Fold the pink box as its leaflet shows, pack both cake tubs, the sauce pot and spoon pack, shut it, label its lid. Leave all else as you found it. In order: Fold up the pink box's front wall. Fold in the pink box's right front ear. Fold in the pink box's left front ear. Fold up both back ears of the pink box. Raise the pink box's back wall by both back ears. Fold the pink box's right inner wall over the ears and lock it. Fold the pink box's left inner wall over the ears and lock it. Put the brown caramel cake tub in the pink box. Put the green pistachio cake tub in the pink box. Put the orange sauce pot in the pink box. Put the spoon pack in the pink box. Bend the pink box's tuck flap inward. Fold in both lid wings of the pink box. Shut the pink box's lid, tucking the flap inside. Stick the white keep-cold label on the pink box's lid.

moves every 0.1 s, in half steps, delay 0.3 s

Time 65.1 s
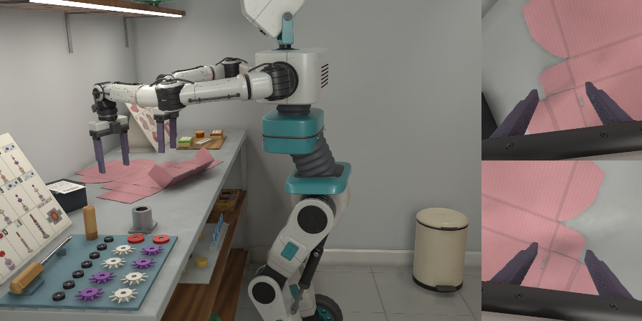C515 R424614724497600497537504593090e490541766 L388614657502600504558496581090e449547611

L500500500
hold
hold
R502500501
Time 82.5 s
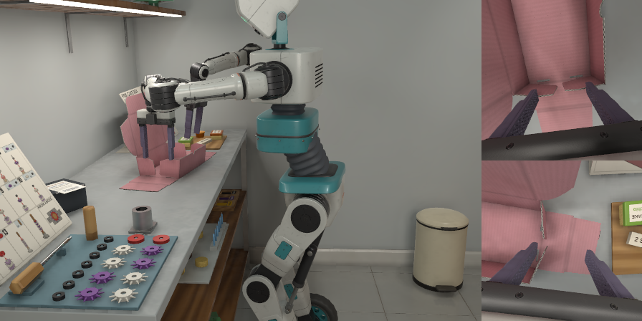C515 R447607753486599503529501596091e511528798 L423611678499600501596501471091e444546605

hold
hold
hold
hold
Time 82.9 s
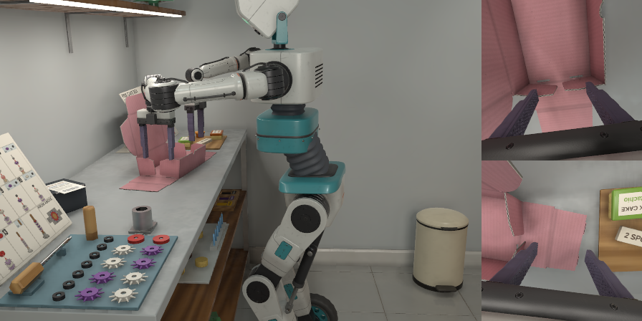C515 R449612763499600496529504595091e515532801 L423611678499600501596501471091e444546605

R496502500
R493504502
hold
R496502500
hold
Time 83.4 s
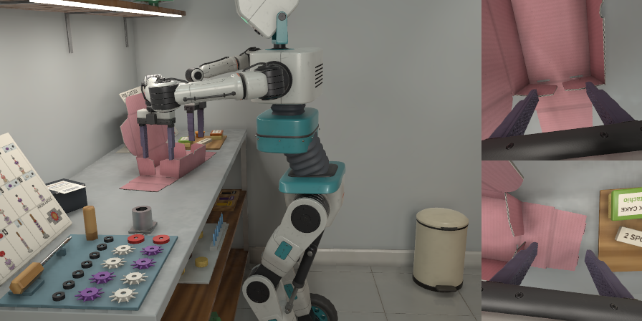C515 R449612763498600497529503596091e515532801 L423611678499600501596501471091e444546605

hold
R500534504
R503564510
R505570510
R502560507
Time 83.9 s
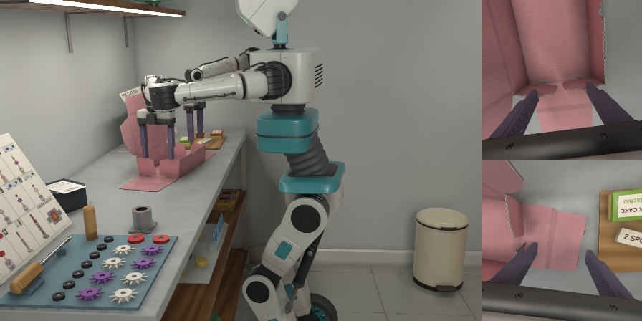C515 R449613763498600497529503596091e514532801 L423611678499600501596501471091e444546605

R499550504
R497540501501500498489
R498524495
R495518492500502500486
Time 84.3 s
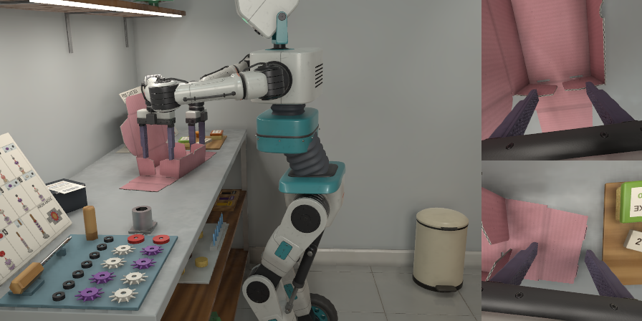C515 R450627765499600497529503596091e514538801 L423611678499600501596501471091e444546605

hold
hold
R499518497500500500500 L503530497
R497516497503500499500e491500495
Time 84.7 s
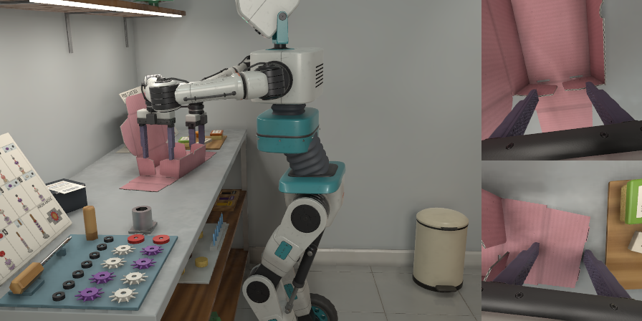C515 R449629765499600497530503595080e513540801 L423611678499600501596501471092e444546606

R498512495513500494500e472492483
R498506495527500491500e452482464
R497502492535500488500
R497502492537500487500
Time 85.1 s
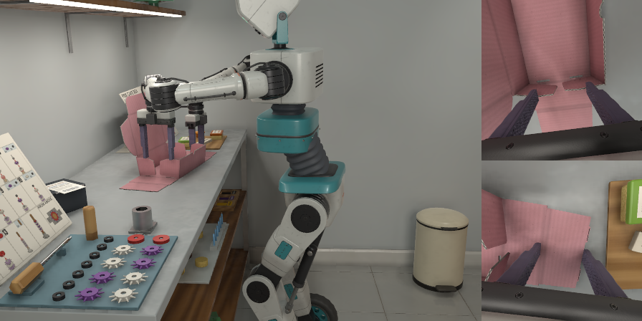C515 R449629765499600499530501595079e513540800 L423611678499600501596501471092e444546605

R495502490535500488500
R494500487531500491500
R493494484512500496500
R492486482489500502500
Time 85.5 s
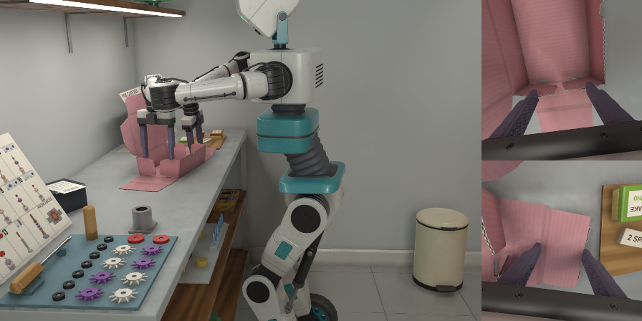C515 R449626764508597524529475592078e502536792 L423611678499600501596501471092e444546605

R492476477478500507500
R492470477476498508495
R492474477473498509500
R493480480473500509493
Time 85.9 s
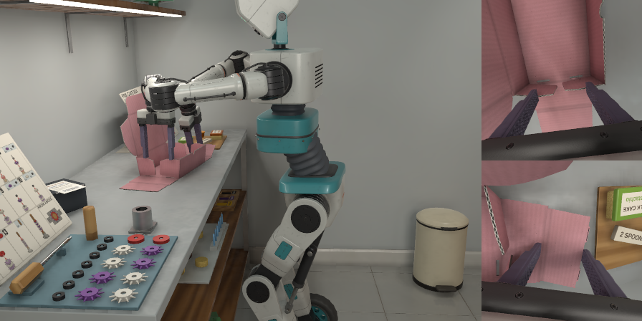C515 R449623763509595528529470591078e497534787 L423611678499600500596501471091e444546605

R492484477474500507500
R492486476474500507484
R489488472469500509500
R489496463466498510489
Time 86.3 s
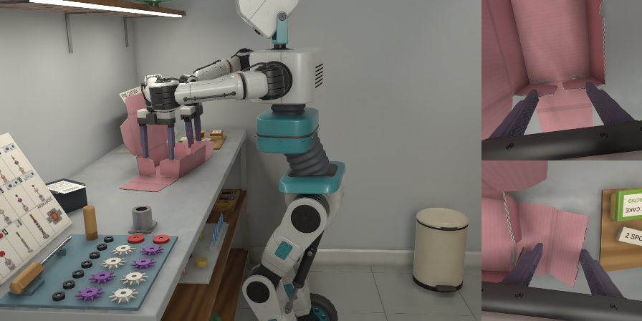C515 R448617760503599511530488595072e504533794 L423611678499600501596501471091e444546605

R488504459471498508500e521514517
R487508463476500506460e512512509
R496484488481500504500e524502516
R507456522486500503500e540494524
